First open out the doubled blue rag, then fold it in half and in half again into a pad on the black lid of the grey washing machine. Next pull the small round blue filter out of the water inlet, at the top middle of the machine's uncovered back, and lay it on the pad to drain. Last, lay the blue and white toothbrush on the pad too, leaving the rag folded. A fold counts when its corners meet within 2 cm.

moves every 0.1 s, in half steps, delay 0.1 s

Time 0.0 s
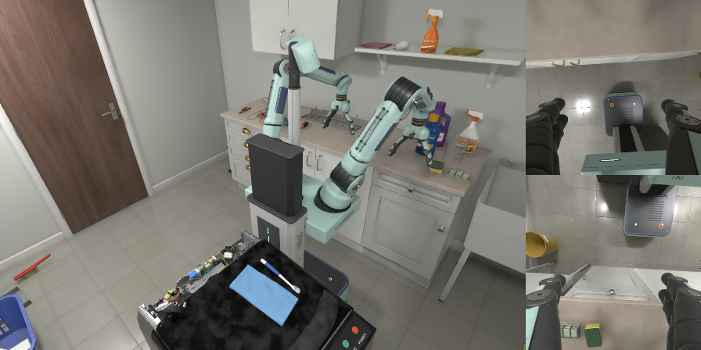C532 R677685574500600500427500569152t500408677i515590678m485590678e623584511 L607681663500600500573500431152t500592677i515409678m485409678e525585639

hold
R490488496502498500500t500504500i500497500m500497500 L487488496498504498500t500496500i500504500m500504500
R477472490504496503500t500507500i500493500m500493500 L468470488497512493500t500493500i500508500m500508500
R459450481506494503500t500510500i500490500m500490500 L443446478494522489500t500490500i500510500m500510500
R444434472505492505500t500510500i500490500m500490500 L424428469493528484500t500490500i500510500m500510500
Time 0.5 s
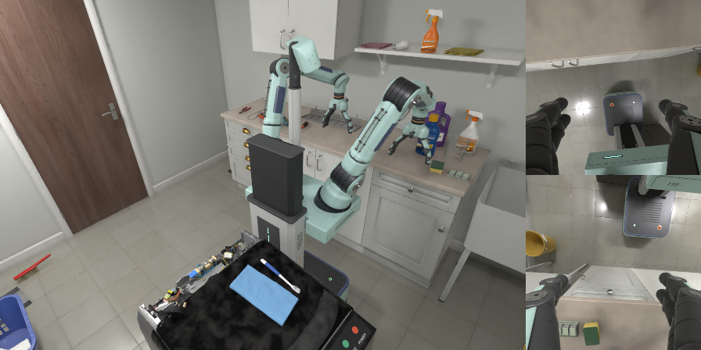C532 R674682573499600502426498567148t500414677i515585679m485585679e621583509 L602677661503600498568497427148t500586677i515416678m485416678e520584638

R436424469507488505500t500509499i500490499m500490499 L415416465491532482500t500491500i500510500m500510500
R433418466507488507500t500507499i500490499m500490499 L409412464491536482500t500493500i500510500m500510500
R433416466507488507500t500506500i500490500m500490500 L405412461491538482500t500494500i500510500m500510500
R432416468507488507500t500506500i500490500m500490500 L406412457491538484500t500494500i500511500m500511500
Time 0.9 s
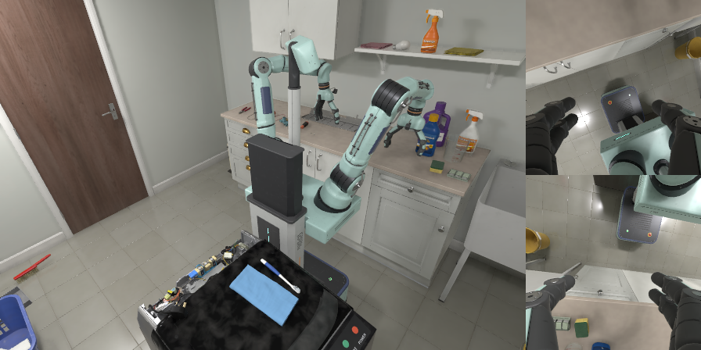C532 R660665566495600507421492561123t500425676i515571678m485571678e607581498 L584659654515598491547484413124t500575677i515429678m485429678e494581631

R431416468508488510500t500507500i500489500m500489500 L404416455491536484500t500493500i500511500m500511500
R431416466508488510500t500508500i500488500m500488500 L403422451490536486500t500493500i500511500m500511500
R431416466507488507500t500508500i500488500m500488500 L404426447490538486500t500492500i500511500m500511500
R433416466507488507500t500508500i500488500m500488500 L405430441492538488500t500492500i500511500m500511500
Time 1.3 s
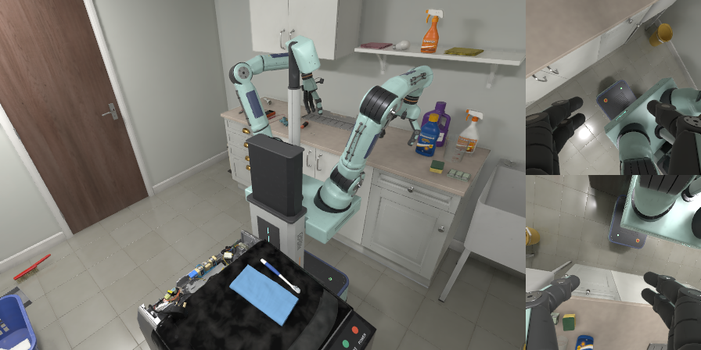C532 R646647559490599513416484553102t500434677i515558678m485558678e593583487 L564642643524595480520475405103t500567677i515442678m485442678e470583621

R433416466507488509500t500508500i500489500m500489500 L403436437494536489500t500491500i500511500m500511500
R431420466507486509500t500509500i500489500m500489500 L402442432494536489500t500491500i500512500m500512500e418542480
R427424463507486507500t500509500i500488500m500488500 L401446428495536491500t500491500i500512500m500512500e423546489
R423430462507486505500t500509500i500488500m500488500 L399448426495536493500t500491500i500512500m500512500e430548496
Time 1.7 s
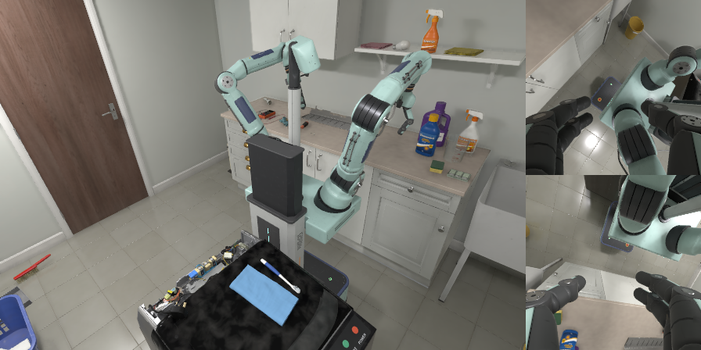C532 R631630552484597518413478544078t500444677i515544678m485544678e585586478 L544629629527592470492471405078t500556677i515455678m485455678e451591614

R422434458509484506500t500510500i500488500m500488500 L400448424495536493500t500491500i500512500m500512500e435550503
R420440456509482506500t500510500i500488500m500488500 L402450422497536491500t500490500i500512500m500512500e441552514
R419446453509480506500t500511500i500494500m500494500 L402452422497536491500t500489500i500506500m500506500
R415452453508480503500t500511500i500495500m500495500 L402454422497536491500t500489500i500506500m500506500
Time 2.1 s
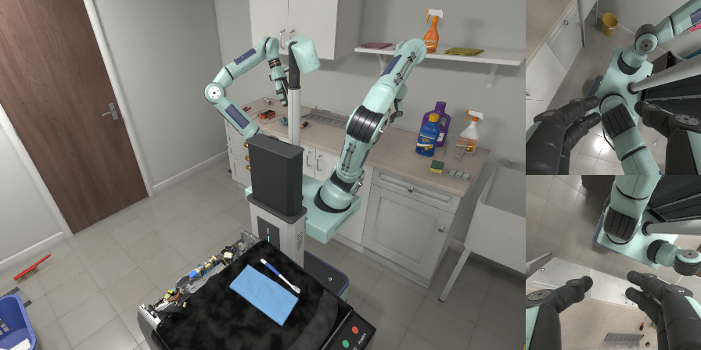C532 R614617543479595523409473531052t500456677i515530678m485530678e578592469 L522618613525589463466472410053t500545677i515469678m485469678e436602613

R414458448508480503500t500512500i500496500m500496500e498538451 L402460420495538493500t500489500i500504500m500504500
R412462446510478504500t500512500e509542447 L403470418495538493500t500489500
R421470452508480501500t500502499i500497499m500497499e527542450 L415480428497532495500t500497499i500503499m500503499
R443482464506486501500t500508497i500492498m500492498e543532461 L440488447498524498500t500492497i500507498m500507498
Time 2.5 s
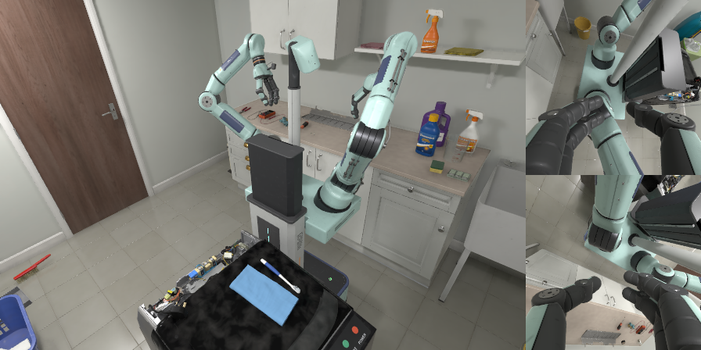C532 R598609533475593526406470517035t500468677i515526678m485526678e577600458 L504611598522587456445474421037t500533677i515474678m485474678e427614621

R466490476502490502500t500502500i500500501m500500501e560526470 L461496465498516500500t500497500i500501500m500501500
R473494481502492502500t500504500i500499500m500499500e573524476 L470498473498514500500t500496500i500502500m500502500
R471494481502492500500t500497502i500504501m500504501e574522482 L470498473498514498500t500492499i500504499m500504499e499512520
R469492478502492500500t500499501i500502500m500502500e567520489 L469498470498512498500t500499500i500497500m500497500e500512524
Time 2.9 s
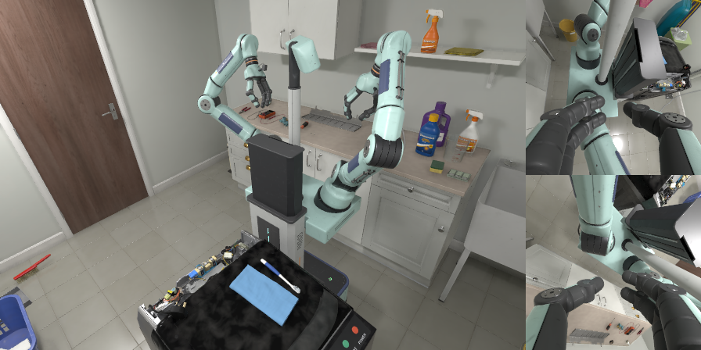C532 R587606526473593527405470508028t500473676i515523678m485523678e588607451 L493610588517586453433475430027t500527676i515477678m485477678e425618625

R468492476502492500500t500500501e564518493 L465500468498514498500e499514526
R464494471502490500500e570518496 L460504461498516498500e499516528
R459494465504490499500t500501500e569518500 L455506456498518498500i500498501m500498501e498516526
R458494462504490499500e558514504 L451508453501520496500e498516524
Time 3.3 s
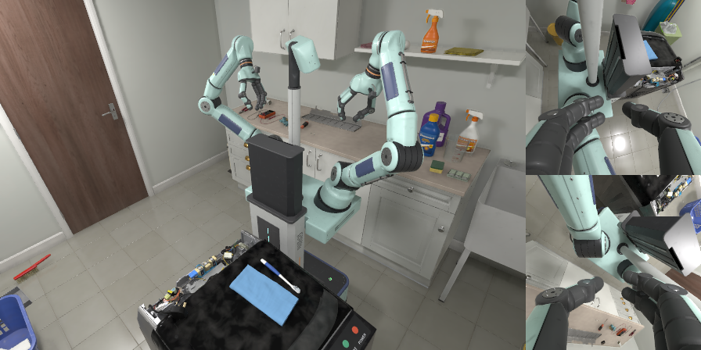C532 R580605521472592527404471501030t500472677i515525678m485525678e602611449 L485610580514586451425476438029t500526676i515475678m485475678e424621631

R451494453502488498500e556512508 L441514443499524496500e498518524
R445496442503486496500e556508514 L429520431499528496500e495520519
R439500431503484496500e554506517 L420524421499532494500e484522497
R434504422503482496500e543500520 L414526412499534494500
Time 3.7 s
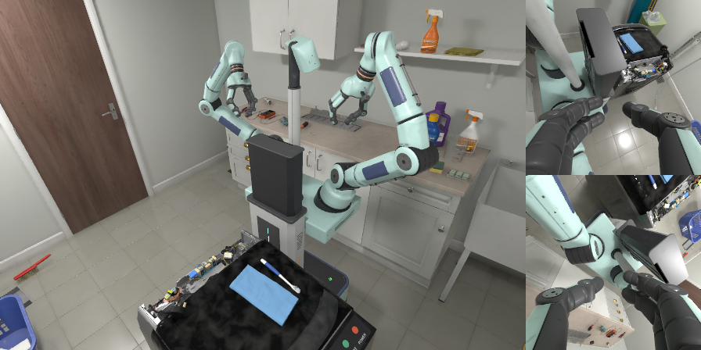C532 R569604510472592527404474492030t500473677i515525678m485525678e615614451 L471614567508586449414480453030t500526676i515474678m485474678e424625635

R436508414501484494500e533496520 L411530407497536493500
R438514410499484494500e523492518 L413534406497536491500
R441520409497486493500e515490517 L419540405495536491500
R445528409497486493500e508490514 L428546402495536491500
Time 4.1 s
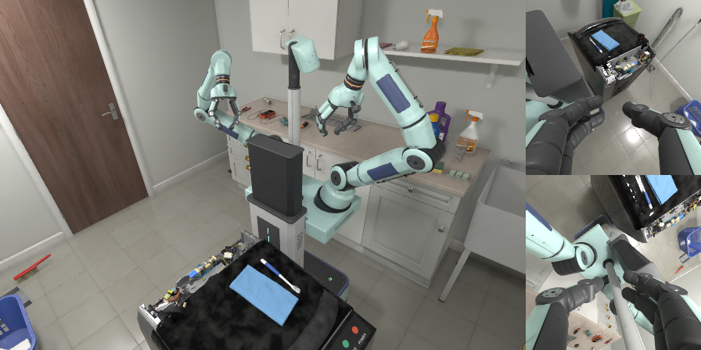C532 R556606491474593525404479481030t500473677i515525678m485525678e622613455 L452621548500585448404485476030t500526676i515474678m485474678e418630628

R451534410497488493500e503494509 L434552401493536491500
R454542415497490495500e498498500 L440560402492534490500
R457550419497492495500e495504493 L448566402492534488500
R461558422495494495500e496508489 L457572399490532486500
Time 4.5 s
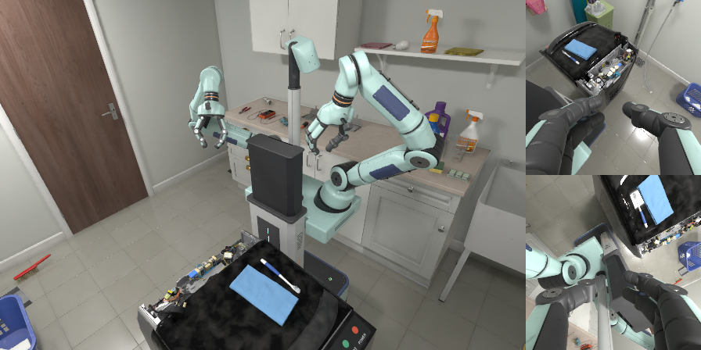C532 R546614472478595522405484474030t500473677i515525678m485525678e624611457 L438633527493584446400493501030t500526676i515474678m485474678e411639615

R464564425494496497500e496514485 L463578398490532488500
R468570429496498497500e493532468 L467580397490532488500
R471578432496500499500 L475580398490530488500e486562441
R475586433494500499500 L487578398490528488500e493548448
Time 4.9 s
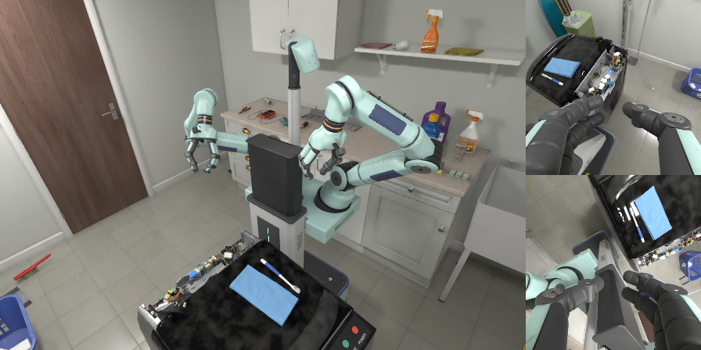C532 R539628456481596520405487472030t500473677i515525678m485525678e622614453 L430649506488582444403503525030t500526676i515474678m485474678e405654599

R476590437494500499500e487568447 L501574401492526490500e498528451
R478590439496502499500e491562458 L519570404495524493500e504512444
R478590437496502499500e487566457 L534564407497520495500e510490441
R479590435496502499500e482574454 L549560407498518498500
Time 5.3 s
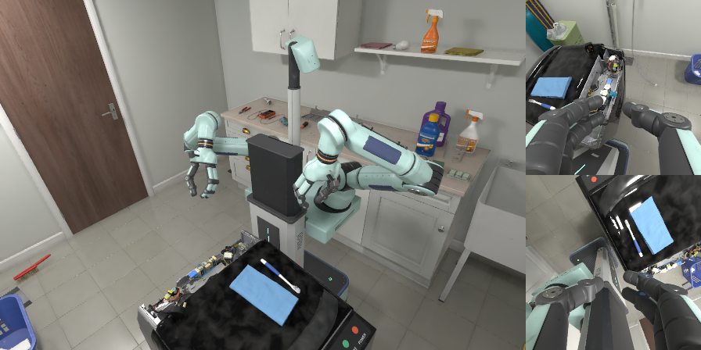C532 R534648443482597518404488473030t500473677i515525678m485525678e620628442 L431665485483581444410510542030t500526676i515474678m485474678e405659588

R478590437496502497500e479578456 L565556408502516500500
R478590439494502497500e483568467 L581552408504512501500
R480592438494502499500e483566471 L593548411506510503500
R480590438496502499500e482572473 L598546414508510503500
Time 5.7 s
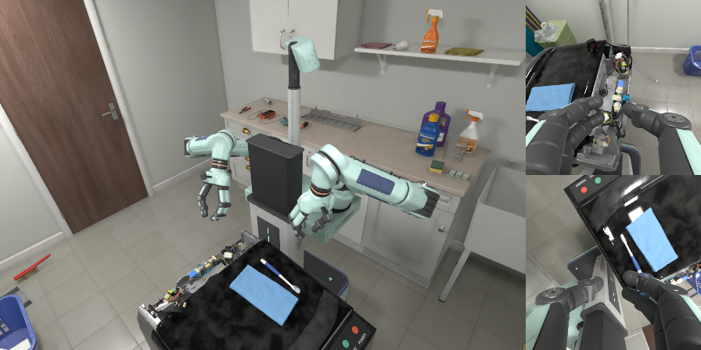C532 R529667429485598515404489475030t500473677i515525678m485525678e615643434 L444677466477583449415508552030t500526676i515474678m485474678e410655570

R481590436496502499500e482564477 L601544412508510503500
R479590435494502497500e481558480 L601546412508510503500
R478590437494502497500e482552485 L601546412506510503500
R478590437494502499500e482550487 L601546412506510503500
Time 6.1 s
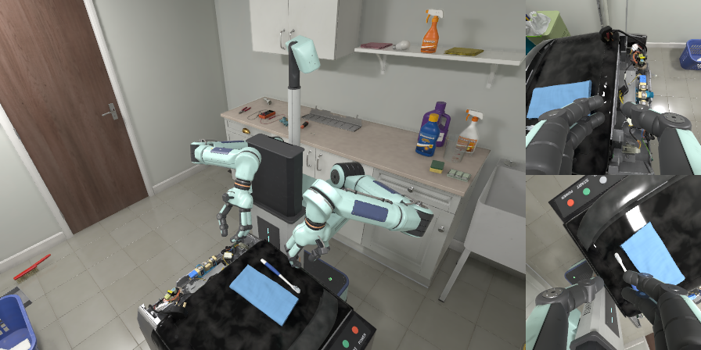C532 R525687415487598514403491477030t500473677i515525678m485525678e611656428 L464687448470585456419502559030t500526676i515474678m485474678e424649545

R482584442e484544489 L595544419508508503500
R486564453496502499500e487532494 L576532436506506503500e587480430
R491542470e492518497 L552522458502504502500e564468460
R494518487e498508500 L525506482e531476485
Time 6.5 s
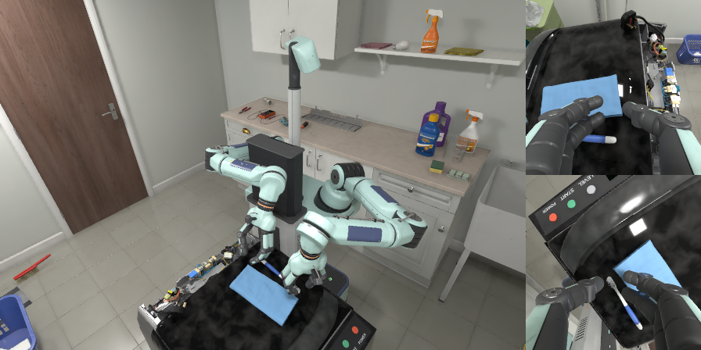C532 R522703404489599512403492479030t500473677i515525678m485525678e607665426 L481696432465586463423496563030t500526676i515474678m485474678e444648525

L511500496e509494495
hold
hold
hold
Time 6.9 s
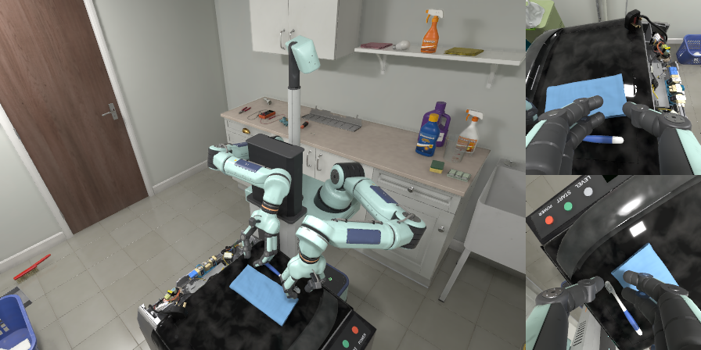C532 R521705403489599511403491479030t500473677i515525678m485525678e607666426 L483696431465586462423497564030t500526676i515474678m485474678e448645523

hold
R485524504498502500500 L488524500500504500500e497492506
R475548506498506502500e489524496 L478548500500508500500e496484510
R475554506e492522497 L475554502e497486508
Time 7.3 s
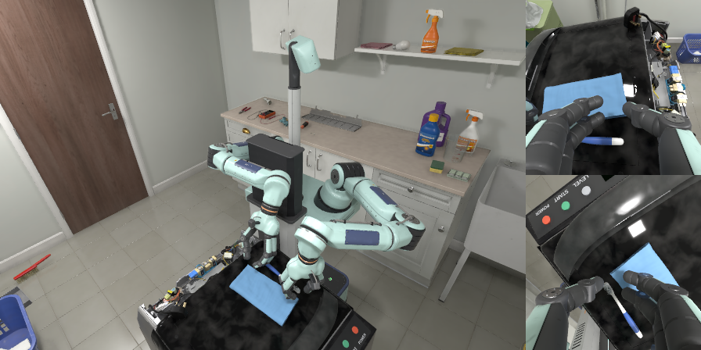C532 R520708403489599511402491480030t500473677i515525678m485525678e606668426 L481700431464586463424497565030t500526676i515474678m485474678e448644523

R483544505500504502500e496514497 L483542503500504500500e495496505
R491534505e500512500 L491534505e492512501
R495526503e502506500 L495528503e492514501
R498514502 L497516504e494508501
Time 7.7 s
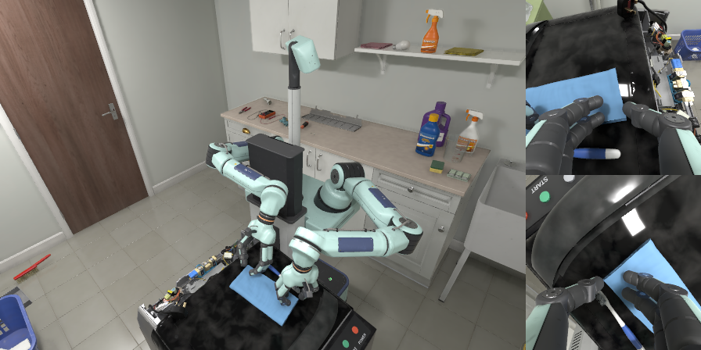C532 R516717404488599511402490483030t500473677i515525678m485525678e605671425 L478709431463586464426497567030t500526676i515474678m485474678e447643524

R500504502
hold
R500502500 L500502500
hold
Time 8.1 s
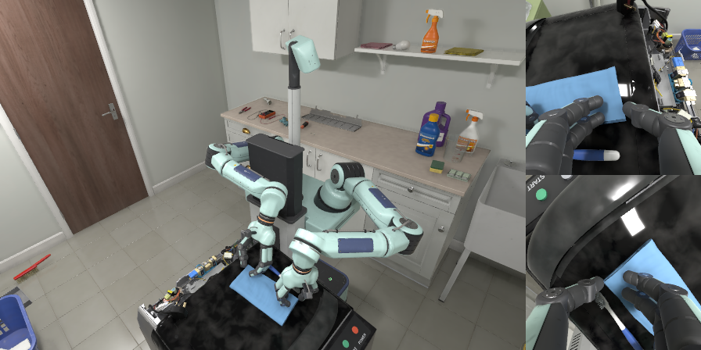C532 R516718404488599511402490483030t500473677i515525678m485525678e606672425 L478710432464586464426497567030t500526676i515474678m485474678e446644525

R498500500t500504499i500497500m500497500 L502500498500502500500t500497501i500504500m500504500
R496498499t500506500i500496500m500496500 L502500498498504500500t500496501i500506500m500505500
R494498499i500496500m500496500 L505500497496506497500t500495500m500505500
R494498499t500504500i500496500m500496500 L505500497496508497500t500494500i500506500m500506500
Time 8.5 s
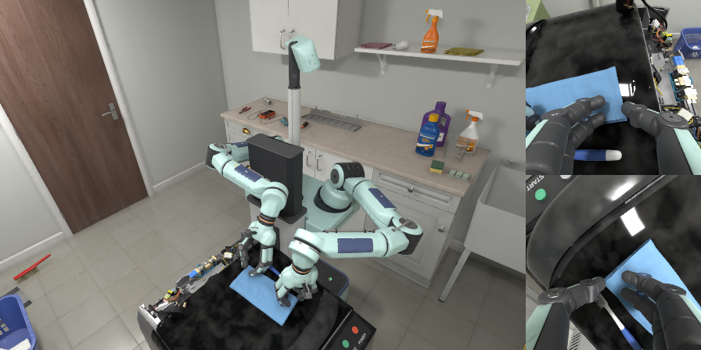C532 R516718404488599511402490483023t500477677i515522678m485523678e605672425 L478710431463586464427498569024t500524677i515478678m485477678e446644524

R494498499t500505500i500496500m500496500 L505500497497510495500t500494500i500506500m500506500
R494500499t500505500i500496500m500496500 L504500499497510495500t500495500i500506500m500506500
R494500499t500505500i500496500m500496500 L504500499495510495500t500494500i500506500m500506500
R494500499t500505500i500496500m500496500 L504500499495512495500t500494500i500506500m500506500
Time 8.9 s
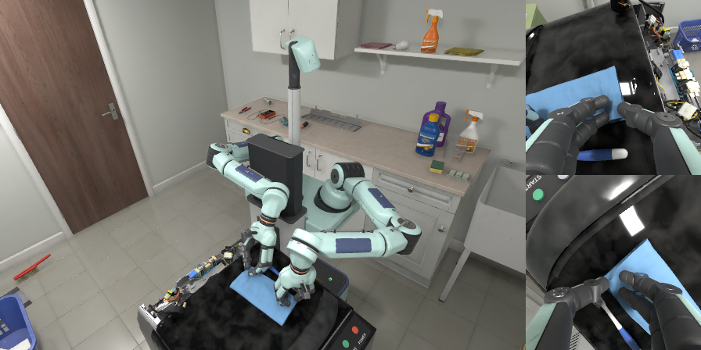C532 R514717404488599511402490483013t500482677i515518678m485518678e604671425 L479710431464586464432502574011t500517677i515485678m485483679e447644524

R494498499t500505500i500496500m500496500 L505498497495514495500t500494500i500506500m500506500
R494500499t500505500i500496500m500496500 L507498497493516495500t500494500i500506500m500507500
R494500499t500505500i500496500m500496500 L504498499495514495500t500494499i500506499m500507499
Rt500505500i500496501m500496501 L502498498t500494499i500506499m500507499
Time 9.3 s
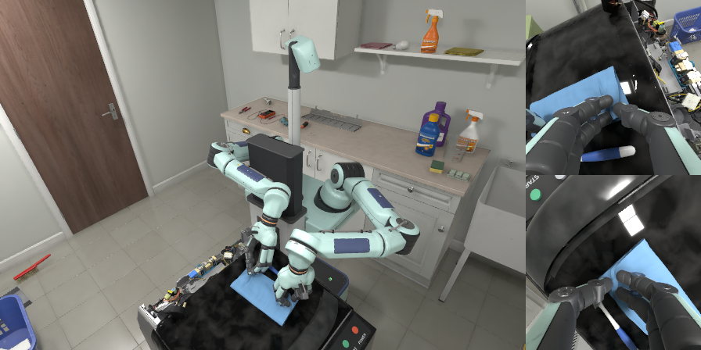C532 R513717404488599511402490483003t500488677i515513678m485513678e603671425 L481709430463586464441508580000t500511677i515492679m485489679e449643523

Rt500505500i500496501m500496501 Lt500494500i500505500m500508499
R498500500t500506499i500495500m500495500 Lt500494497i500503498m500507497
Rt500506499i500493499m500493499 Lt500484492i500510495m500515493
Rt500502499i500493499m500492499 L500498500t500475487i500517492m500522490
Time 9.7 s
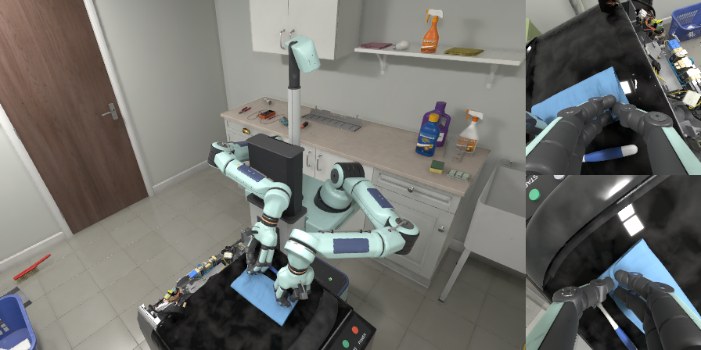C532 R513717404488599511402490483000t500490678i515511679m485511679e602671425 L481709430463586464442509581000t500509678i515496678m485489680e450642523

R498492498i500497499m500495499 L499490496t500474486i500517492m500524489
R498476489t500513494i500491496m500491496 L498474489
R495464483t500523489i500485492m500485492 L496462485
R495458483t500529485i500480490m500480490 L495458481498500500500
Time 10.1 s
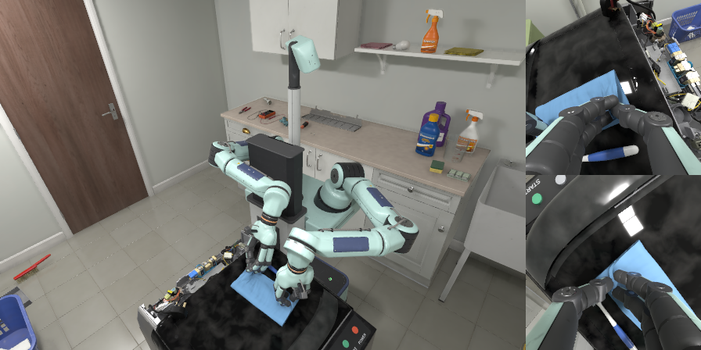C532 R512714402488599511402490483000t500490678i515509679m485508679e601669425 L480706429463586464442509581000t500507677i515499676m485489680e450641523

R496468485 L495468485
R497484493
hold
R500500500 L500500500
